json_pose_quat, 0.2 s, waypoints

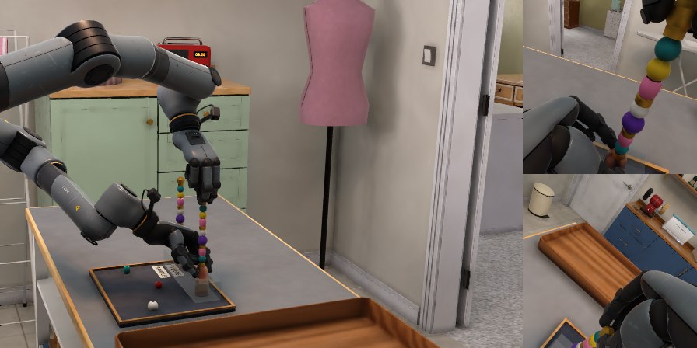R 624 -92 227, 0 0 -100, 7 -100 0, 8, tips 16 35 123, 25 60 124, 6 60 124, -13 41 57. L 621 -85 63, 29 -65 -70, -85 -51 12, 10, tips 17 -28 123, 25 -63 125, 6 -45 64, -14 -43 56. Base. Camera 78 -1494 640, 42 88 -23, 90 -43 4
{"right": {"position": [0.624, -0.092, 0.227], "rotation": [0.002, -0.999, -0.035, 0.001], "gripper": 0.008, "thumb": [0.016, 0.035, 0.123], "index": [0.025, 0.060, 0.124], "middle": [0.006, 0.060, 0.124], "ring": [-0.013, 0.041, 0.057]}, "left": {"position": [0.621, -0.085, 0.063], "rotation": [0.238, 0.813, -0.435, 0.305], "gripper": 0.010, "thumb": [0.017, -0.028, 0.123], "index": [0.025, -0.063, 0.125], "middle": [0.006, -0.045, 0.064], "ring": [-0.014, -0.043, 0.056]}, "base": [0.000, 0.000, 0.000]}

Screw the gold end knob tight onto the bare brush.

{"right": {"position": [0.623, -0.093, 0.227], "rotation": [0.001, -0.984, 0.178, 0.002], "gripper": 0.000, "thumb": [0.018, 0.049, 0.118], "index": [0.024, 0.053, 0.122], "middle": [0.006, 0.053, 0.121], "ring": [-0.013, 0.042, 0.057]}, "left": {"position": [0.621, -0.084, 0.064], "gripper": 0.000, "thumb": [0.020, -0.038, 0.121], "index": [0.024, -0.053, 0.122], "ring": [-0.013, -0.043, 0.056]}}
